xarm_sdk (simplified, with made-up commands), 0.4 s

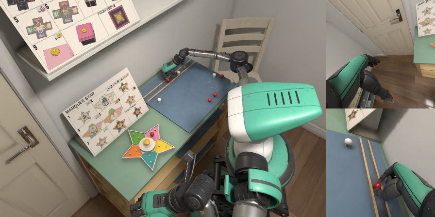R 522 -555 38, 0 0 -100, 94 33 0, 9, tips 15 28 124, 16 60 126, 6 44 72, -10 40 64, -21 39 58. L 382 371 427, 0 0 -100, -99 -16 0, 96, tips 15 12 123, 21 -106 124, 4 -106 125, -13 -107 122, -28 -104 102. Base. Camera 317 569 1158, 13 -61 -78, -98 -20 0
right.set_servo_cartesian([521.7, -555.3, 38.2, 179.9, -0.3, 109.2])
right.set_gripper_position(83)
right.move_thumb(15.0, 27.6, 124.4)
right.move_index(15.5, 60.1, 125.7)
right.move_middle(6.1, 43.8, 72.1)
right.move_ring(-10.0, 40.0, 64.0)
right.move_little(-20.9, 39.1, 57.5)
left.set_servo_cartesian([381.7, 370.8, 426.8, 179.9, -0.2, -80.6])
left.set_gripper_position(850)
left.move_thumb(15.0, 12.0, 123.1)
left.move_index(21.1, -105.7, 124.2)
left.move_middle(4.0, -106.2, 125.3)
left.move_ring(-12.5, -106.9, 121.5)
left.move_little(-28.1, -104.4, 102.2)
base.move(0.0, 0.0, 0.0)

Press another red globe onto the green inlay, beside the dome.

right.set_servo_cartesian([522.4, -551.3, 47.5, 179.9, -0.3, 109.2])
right.set_gripper_position(0)
right.move_thumb(15.9, 41.5, 121.4)
right.move_index(17.5, 48.2, 121.7)
right.move_middle(6.1, 43.8, 68.3)
right.move_ring(-9.9, 39.9, 59.4)
right.move_little(-20.7, 39.1, 54.0)
left.set_servo_cartesian([381.5, 370.9, 426.9, 179.9, -0.2, -80.6])
base.move(-0.1, 0.0, 0.0)
